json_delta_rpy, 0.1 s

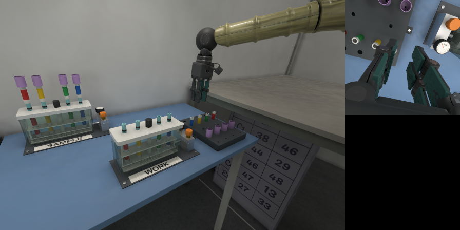R 754 -266 1045, 0 1 -100, -2 100 1, 28. Camera 272 218 1244, 74 -53 -40, -56 -83 6

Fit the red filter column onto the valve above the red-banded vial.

{"arm": {"position": {"x": 6.2, "y": -23.1, "z": -6.9}}}
